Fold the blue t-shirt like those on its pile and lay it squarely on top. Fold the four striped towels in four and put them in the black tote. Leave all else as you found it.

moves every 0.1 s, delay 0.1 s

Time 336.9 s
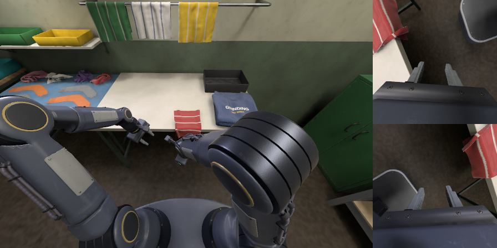C549 R498656333493594534542472586050e522539270 L448657357531594516458528414050e416549291 E500549

R528502517510491500500 L522502494509492496500
R534504522513488499505 L527503494511491495505
R535505523514487499500 L529504495513490495500
R532505521514487499500 L526505495513490495500
R529506520514488499500 L525506496512490495500
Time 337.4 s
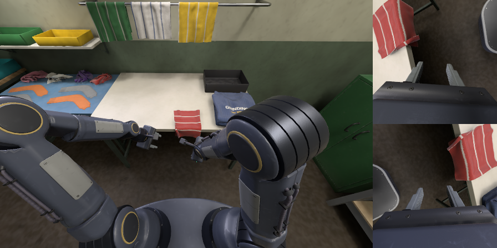C549 R514659344484584552523452585055e530539280 L462659354534585540475549416055e417547290 E500549

R524507518513488499504 L523507497512490494504
R520508516513487499500 L522508498513490494500
R515507513513488499500e506515532 L518507499512491495500
R508505507508493500500e515509522 L510503499507494497500
Re528503513 L503500499503498499500
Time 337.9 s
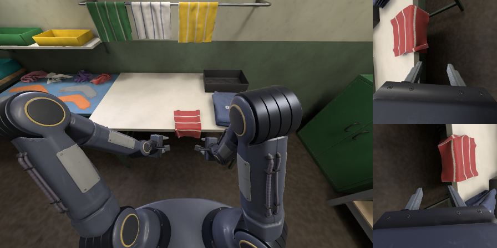C549 R523663352474572564505435576059e536544295 L471663353533573560494565425059e421551298 E500549

Re533500507
Re534500506
Re533502506
R500499499e532504506
Re530505506
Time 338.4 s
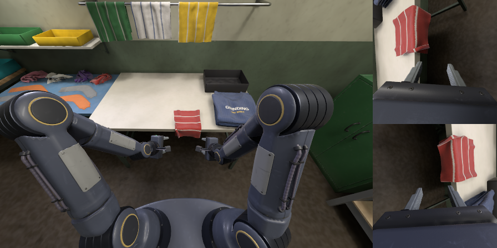C549 R523663352474572564506435576059e553545299 L471662353533572561494566425059e421551299 E500549

Re529506505
Re529508505
Re528509505
Re529511505
Re529512505
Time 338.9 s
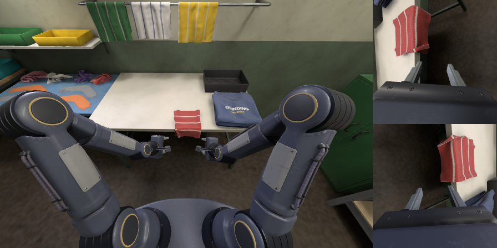C549 R523663352474572564506435576059e568549301 L471663353533572561494566425059e421551299 E500549

Re528513505
R500499499501500500500e528515505
Re529517505
Re530520505
Re530521504
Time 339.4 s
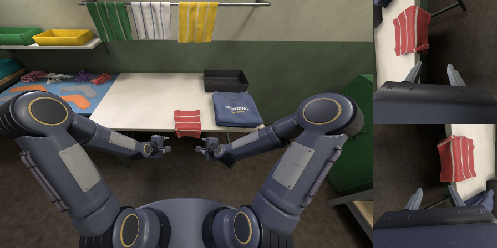C549 R523663352474572565506434575059e584557304 L471662353533572561493566425059e421551299 E500549

Re530524504
R500500500e530527505 L501500500501499500500
R501503504506497500500e527532508 L506503501505497499500
R502507508512493499500e524537511 L512507501511495497500
R501510508516495499500 L513510502515496497500
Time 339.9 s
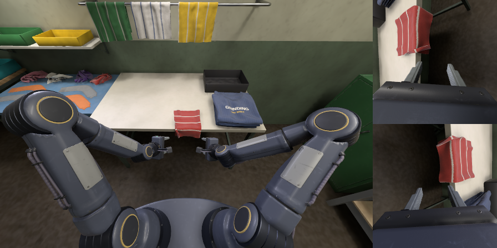C549 R524664354471566569501428570059e599573307 L474664354531566568498572431059e422555305 E500549

R499511507518498500500 L512512503518499499500e506541545
R497514506519499501500 L512514504519500500500e508551547
R497514506519500500500 L511514505519500500500
R496515505519501500500 L509515505519500500500
R496516504519500500500e499559512 L509516506519500499500
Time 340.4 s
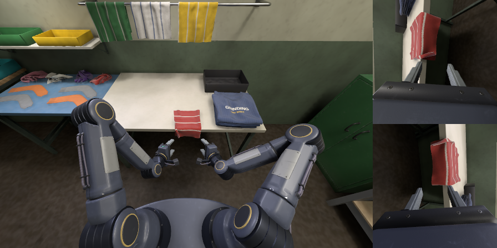C549 R522672358470539587500409541059e603604318 L480672357531540586499591458059e428581328 E500549

R496517504519500500500 L509516506519500499500
R496517504519500500500 L509517506519500500500
R495516504519500500500 L509516506519500500500
R496514504518500500500 L509514506519500500500
R496513505518500500500e488539500 L509514506519500500500
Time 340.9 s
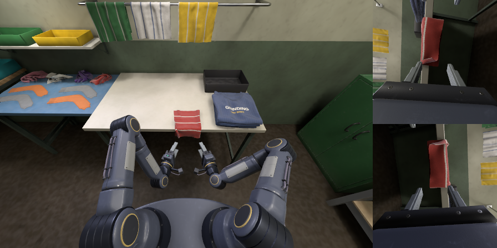C549 R520681360470507595500400508059e598631321 L485681360532507595500600492059e439612337 E500549

R496512506519500500500 L510513506519500500500e510546501
R496511507518500500500 L510511507518500500500e502545497
R496511509518500500500 L510511508518500499500e500542495
R496511510518500499500 L510511509518500499500e501540493
R496511510518500499500 L510510510518500500500e501539491
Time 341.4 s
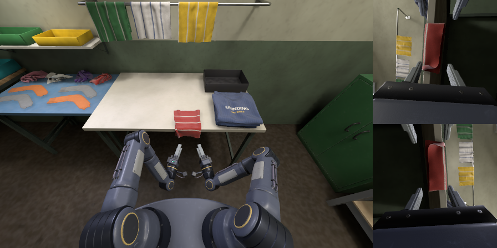C549 R518688365470475592500404473059e590647321 L491688365532474591501596527059e442635336 E500549

R496509509517500500500 L509509509517500500500e500535490
R497507508514500500500 L508508508514500500500e500530490
R498505506510500500500 L506505506510500500500e499522492
R498504504507500500500 L504503504507500500500e499515494
R499502502504500500500 L502502502504500500500e499508496
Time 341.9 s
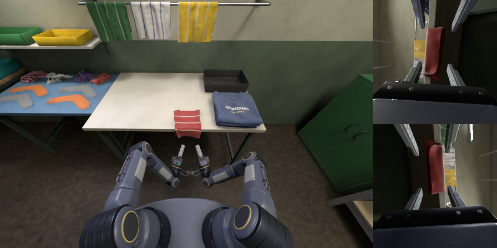C549 R517692369470453583500413451059e582657321 L495691369531453583500587549059e442649331 E500549

hold
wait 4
R500499500 L499499500
R499499500
R499499500
hold
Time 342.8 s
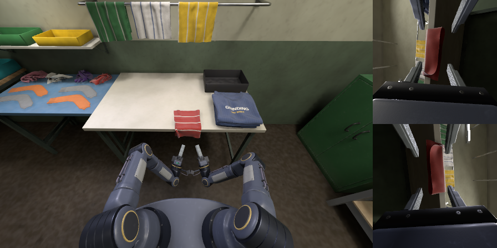C549 R517692370469453583500413450059e581657321 L495692370531452582500587550059e442650331 E500549

hold
R500499503501500500500 L500499503501500500500
R500498508502501500500 L501498508502500500500e495503498
R500497512503501500500 L502497512503500500500e492505497
R500496515503500500500 L501497514503500500500e495503498
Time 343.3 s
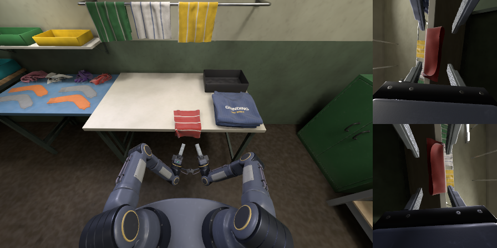C549 R517691373470450582499415448059e580657321 L495691373531450581500585552059e440652330 E500549

R500495516504500500500 L501496516503501500500
R500493515504500500500 L500494516503501500500
R500492515 L500492515503500501500
R500491515501500500500 L499491514
R500492513501500500500 L495492513501500500500
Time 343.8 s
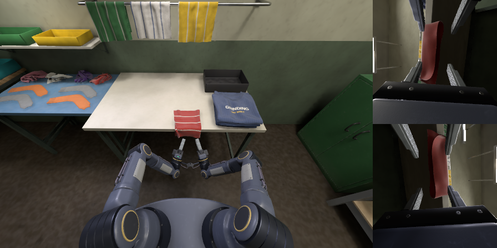C549 R517688382470446579500417444059e578656323 L495688382532446578500582557059e441650331 E500549

R500494510 L491494510501500500500
R500496505501500499500 L487496505
L484498502
R500499500500500500500 L484499500
L486499500
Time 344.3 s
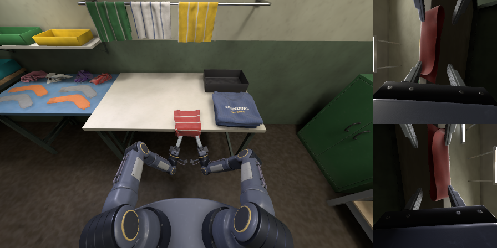C549 R517686385470446578499418443059e577655324 L488686385532446578500582557059e436648331 E500549

L490499499
L493499499
hold
hold
hold
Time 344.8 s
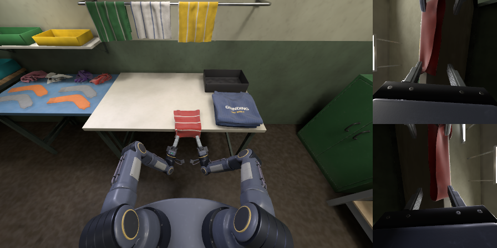C549 R517687385470446578499418443059e577655324 L485686385532446578500582557059e434647331 E500549

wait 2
R500498498500500500492 L499498498500500500492
R500496497500500500476 L499496497500500500476
R500493495 L499494496e493499499
R500492494501500500464 L499492495501500499465e491499498
R500493495 L498493495e491499498
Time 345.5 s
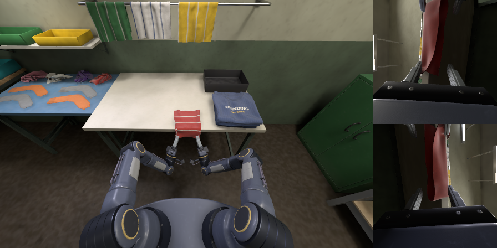C549 R517684383470445578499418443046e578653324 L485685384532445578501582557045e432647331 E500549

R500494496500500500471 L499494496500500500473e492499499
R500495497 L500495497e494499499
R500496497 L500496497
hold
R500499499
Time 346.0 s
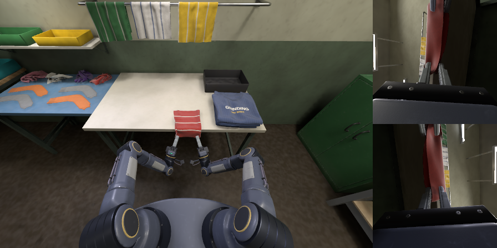C549 R517683382470445578499418443017e579652324 L485683382531445578501582557018e429646330 E500549

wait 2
R500497498500500500496 L500497498500500500496
R500495497 L499495497e494500499
R500495497500500500496 L499495497501500500496e494501498
R500498498500500500496
R500499499 L500499499500500500496
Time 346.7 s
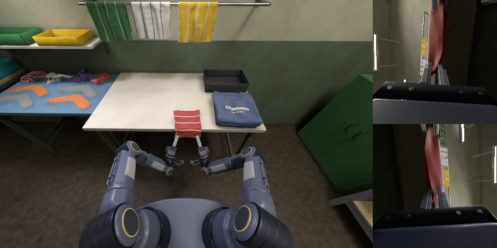C549 R517681381470446578499418443009e580651325 L484681382531445577501582558014e428646330 E500549

R500500499501500500497 L500500499
L500500499500500500497
R499499500500500500497
L500499499500500500497
R500499499
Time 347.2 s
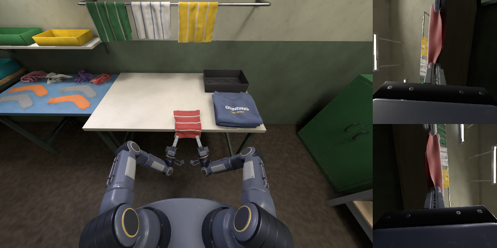C549 R517681382470445578499418442002e580651325 L484681382531445578501582558002e428646330 E500549

R500499499500500500505
hold
R500499499
L500499499500500500505
hold
hold
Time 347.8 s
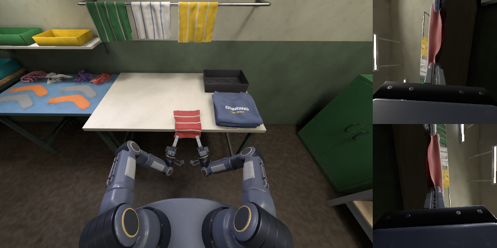C549 R517681381470445578499418443002e580651325 L484681382531445578501582557002e428645330 E500549

R500498498497500500500 L500498498497500500500
R500497497493500500500 L500497497493500500500
R500495495489500500500 L499496495489500500500
R500495494486500501500 L499495494486500501500
R500494493484500501500e518482498 L499494494484500501500
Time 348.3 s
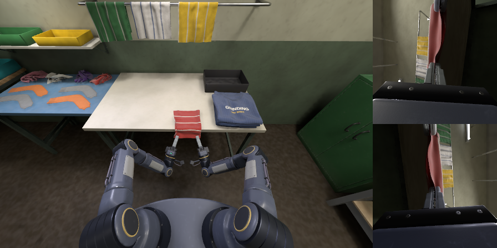C549 R517680380470456585499411454002e585645325 L484680380531456584500589546002e423639331 E500549

R500495494484499500500 L500494494484500500500
R501495494484499500500 L500494494484500500500
R500494495485500500500 L500495495485500500500
R500494496484500500500 L500495496484500500500
R500495496484500500500 L500495496484500500500
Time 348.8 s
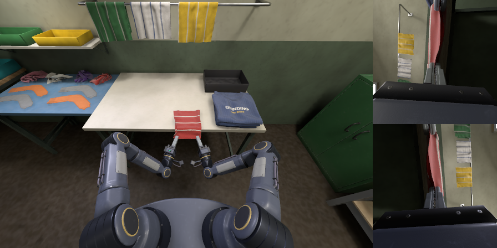C549 R517678377470483594500402482002e593633324 L484678378532483593500598518002e417625331 E500549

R500495496484500500500 L500495496484500500500e489475497
R500495496484500500500 L499495496484500500500
R500495496484500500500e508475498 L499495496484500500500
R499495496484500500500e509475497 L500494496484500501500
R499494496484500500500 L501494496484500501500
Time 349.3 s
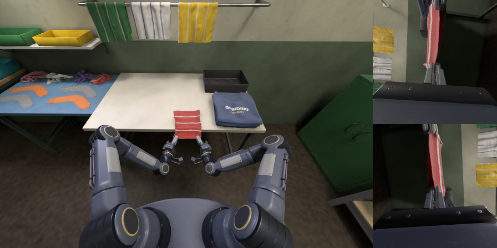C549 R517675376470512595500401513002e597620323 L484675376532512594500599487002e412610329 E500549

R500494496484500500500 L500494496484500500500
R500495496486500500500 L500496496486500500500
R500495497488500500500 L500496497488500500500
R500497498491500500500 L500496498491500500500
R499498498493499500500 L500497498493500500500e498487495
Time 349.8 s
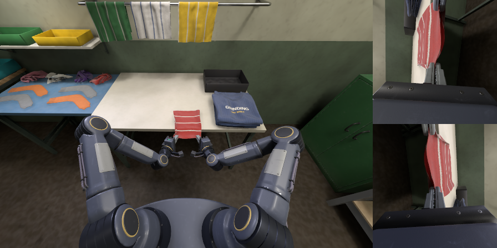C549 R517673374470536588500407538002e598605322 L484673374532536588499593462002e411595326 E500549

R499498499 L500498499496500500500
R500498499499500500500
hold
hold
L500499499
R500496500e501499500 L500495499e500497500
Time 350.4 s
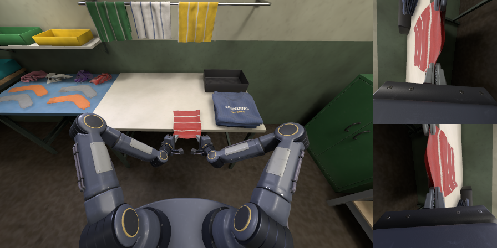C549 R517672374470540587500409542002e598602322 L484672374532540586499591458002e411593325 E500549

R500489499e501491500 L500488499e500490500
R500481499e500482500 L500481499e500482500
R500474499e499475500 L500475499e500476499
R500473499e500474499 L500474499e500474499
R500476499e500477500 L500476499e501477499
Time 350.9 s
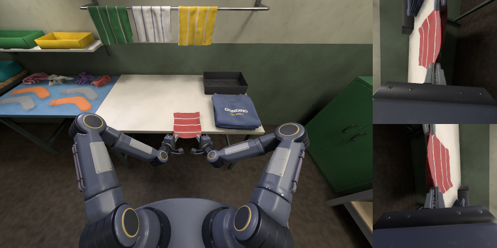C549 R517671374470540587500409542002e598600321 L484671374532540586499591458002e411591325 E500549

R500479500e500480500 L500479499e500480500
R500481499e499481501 L500481499e500481500
R500481499e500482501 L500481499e500482501
R500480499e500482501 L500480499e500481501
R500482500e500484501 L500482499e500483502
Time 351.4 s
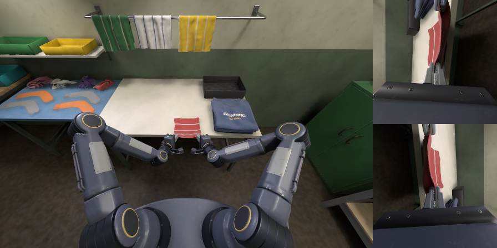C549 R517671374470540587500409542002e598600321 L484671374532540586499591458002e411591325 E500549

R500490499e500490501 L500490499e500490502
hold
hold
L499498499
hold
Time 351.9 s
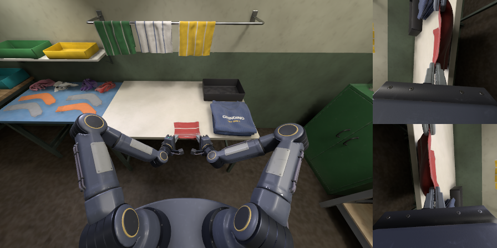C549 R517673374470540587500409542002e598603322 L484672374532540586499591458002e411593325 E500549

hold
hold
hold
Re491488504
Re481476507
Re474471508
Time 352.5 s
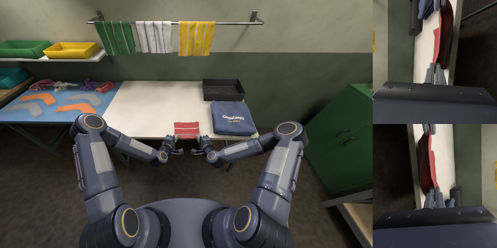C549 R517673374470540587500409542002e594598323 L484672374531540586499591458002e411593325 E500549

Re470471508
Re469472507
Re469475505
R500499499e470477503
R500497496497500500500e476477499 L500497496498500500500
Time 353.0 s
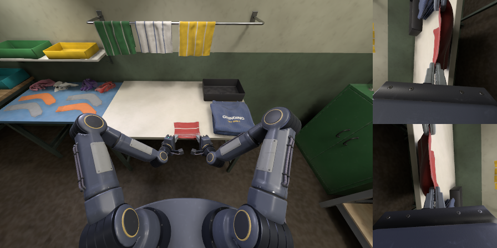C549 R517672374469540587500409542002e578584326 L484672374531540586499591458002e411593325 E500549

R499494491494500500500e485476494 L500494491494500500500
R500490487490501500500e493471487 L500490487490500500500
R500489484486501500500 L500488485487500500500
R500488486485500500500 L501488486485500500500
R500489488484499500500 L500489489484500500500
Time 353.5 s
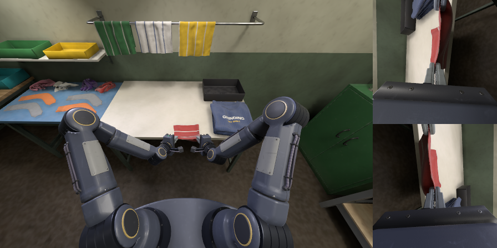C549 R517668368470556577501419559002e574568318 L484668368531556577500581441002e412579320 E500549

R499490491484499500500 L500490492484500500500
R500491494484500500500 L500491493484500500500e514465480
R500492496484500500500 L500493496483500501500e519466481
R500494498484500500500 L500494498484500501500e527467483
R500495500487500500500 L500496500487500500500e531472487
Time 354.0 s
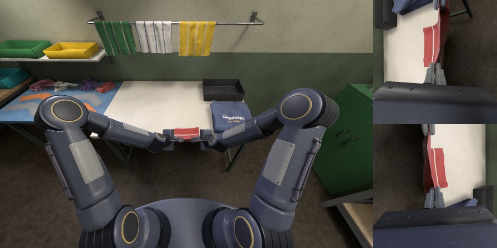C549 R517664365470576557501440580002e568553306 L484664365531576557499560420002e421560309 E500549

R500497502492500500500 L500498502491500500500
R500498504494500500500 L500498504494500500500
R500498505495500500500 L501503501493500500500
R500498504495500500500 L500505500493500500500
R501499504494500500500 L501496506496499500500
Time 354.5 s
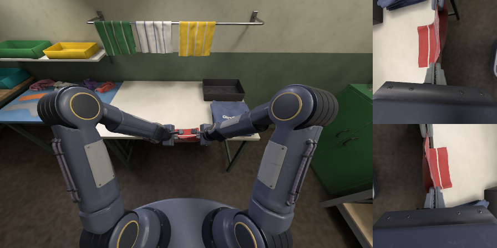C549 R517663368469583547501451587002e560549304 L484665367532584544499547412002e441550305 E500549

R500498508492500500500 L501491514495499500500
R500498513489500500500e463501503 L500493516490500500500
R500500516486500500500 L498498516486500501500
R499501518485500500500 L497501517485500501500e538521513
R500503516486500499500 L499503515486500501500
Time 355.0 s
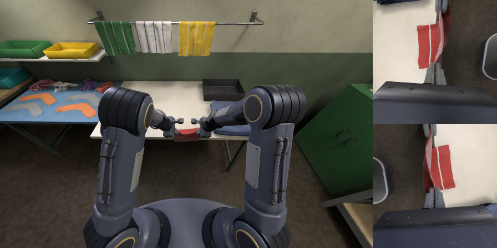C549 R517663375469591528501471596002e543551307 L484663376531591528499530404002e471553304 E500549

R500503513488500499500 L500504513488500500500
R500502509491500500500 L499503510491499500500
R500502506494500501500 L499502507494500500500
R500501504497500500500 L500501504497500500500
R500500501499500500500
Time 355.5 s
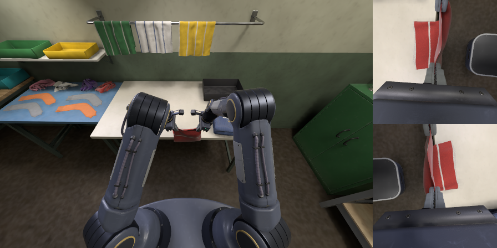C549 R517664380469594514501486599002e538557313 L484665381531594513499514401002e475561311 E500549

hold
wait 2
L500499499
L500499499499500500500
R500499498 L500499498
R500499497 L500499497 B502500500
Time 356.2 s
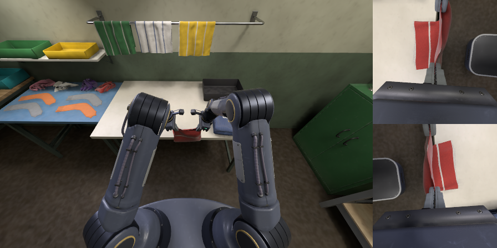C549 R517664381469594514501486599002e538557313 L484664381531594513500514401002e476561311 E500549

R500499495 L500499495 B504500500
R499500494 L500499494 B506500500
R499500493 L500500492 B507500500
R500499491 L500500491 B508500500
R500499489 L499499490 B509500500
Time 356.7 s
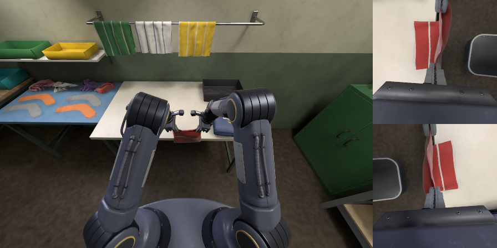C549 R517664378469594514501486599002e539556312 L484665378531594513500514401002e475559310 E500549

R500499488 L499499488 B510500500
R500499488 L500499488e502495494 B512500500
R500499486 L500499486e502495494 B513500500
R500500486 L500500486e500495494 B514500500
R499499485 L500499485e499494493 B514500500
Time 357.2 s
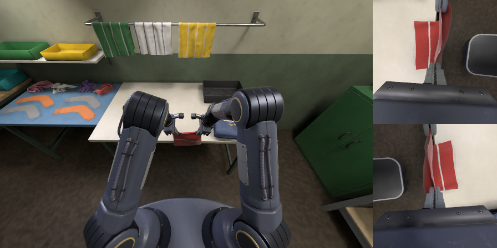C549 R517664372469594514501486599002e540553309 L484665372531594513500514401002e475556307 E500549

R499499484 L500499484e499494493 B515500500
R500499483 L500499483e499493493 B516500500
R500500484 L500500484e498494493 B516500500
R500500483 L500500483e498494492 B516500500
R500499483 L500499483e498494492 B516500500
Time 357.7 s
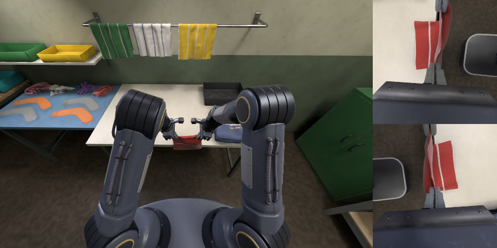C549 R517664363469594514501486599002e542549305 L484664364531594513500514401002e474552302 E500549

R500498483 L500498483e498493493 B517500499
R500499483 L500500483e498494493 B517500499
R500500484 L500500484e498494493 B516500500
R500500484 L499499484e497494493 B515500500
R500499484 L499499484e497495493 B515500500
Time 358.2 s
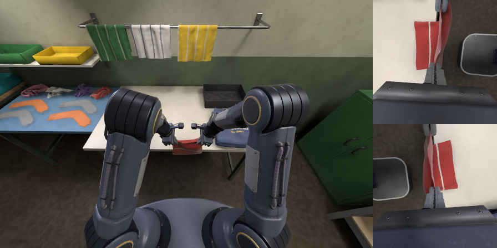C549 R517664355469594514501486599002e544546300 L484664355531594513500514401002e472548298 E500549

R500499485 L500499484e498495493 B515500500
R500499487 L500500487e498496494 B513500500
R500499487 L500499488e498496495 B512500500
R500500487 L500499487e498497496 B511500500
R500499489 L500499489e498497496 B510500500
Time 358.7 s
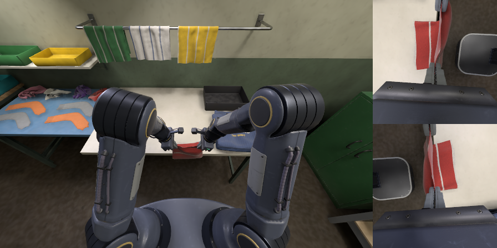C549 R517664348469594514501486599002e545544297 L484664348531594513500514401002e471545294 E500549

R500499491 L500500491e498498497 B509500500
R500499492 L500499492e499498498 B508500500
R500500494 L500500493e499499498 B506500500
R500500495 L500500495e499500499 B504500500
B503500500
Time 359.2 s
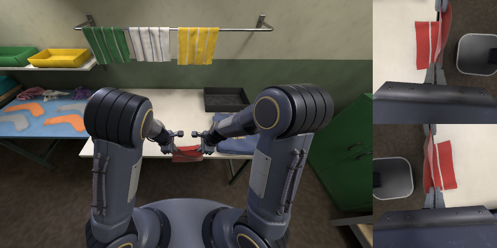C549 R517664344469594514501486599002e546543295 L484664344531594513500514401002e470544292 E500549

L500499498
hold
hold
hold
R500500502497500500500 L500500502497500500500
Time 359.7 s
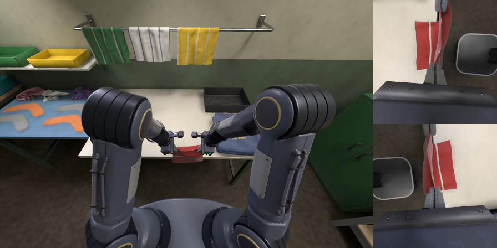C549 R517664344469594514501486599002e546543295 L484664344531594513500514401002e470544292 E500549

R500502506493500500500 L500501505493500500500
R500504509489500500500 L500503507489500500500
R500505511486500500500 L499505509486500500500
R500505511485499500500 L500506509486500500500
R500506512485500500500 L500507509486500500500
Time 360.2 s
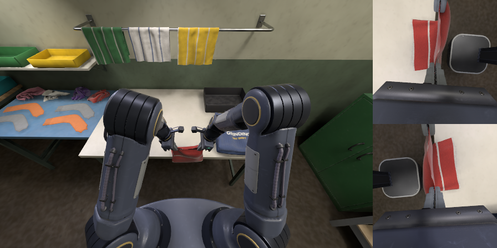C549 R517666348469595496501504600002e540549304 L484666348531595496500496400002e475552301 E500549

R500508512486500500500 L500507509486500499500
R500509512487500501500 L500509510487500499500e506527527
R500510513488500501500 L500511510488500500500
R500512513489500500500 L500512509488500500500
R499513512489500500500 L500512509488500500500
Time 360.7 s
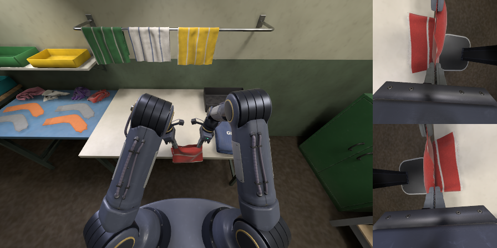C549 R517671355469591473501529596002e537563318 L485671353531591472499471404003e478566314 E500549

R499513511489500500500 L499513509489500500500
R500514511488500500500e495537523 L500514508489500500500
R500515510488500500500 L500515508489500500500
R500516508488500501500 L500516507488500500500
R500515507489500501500 L500515506488500500500
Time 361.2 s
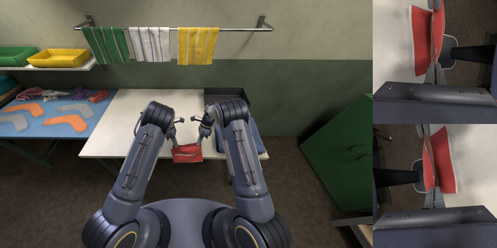C549 R517679362469583453500550587002e536582329 L484679358530583453500451413003e476583326 E500549

R500514506490500500500 L500514504489500500500
R500512504491500500500 L500512503492500499500
R500509502493501500500 L500509501494500499500
R500506501496501500500 L500506500496500500500
R500502499498500500500
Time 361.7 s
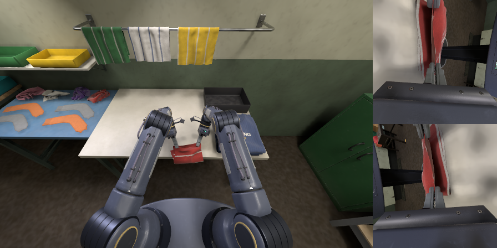C549 R517686364469574440501563577002e537598335 L484686360531574440499437423003e472597332 E500549

R499500499 L500500500499500500500
hold
hold
hold
hold
R500493497504500500500 L500494497504500500500
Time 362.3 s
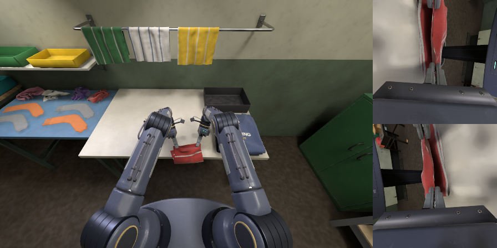C549 R517686365469573439501564577002e537599335 L484686361531573438499436423003e472598332 E500549

R500487495508500500500 L500488496508500500500e508476491
R500480493512500500500 L500480496512499500500e511465485
R501477493514500500500 L500476497514499500500
R501473495515500500500 L499473498516500500500
R500473497515500500500e497458476 L499473499516501501500
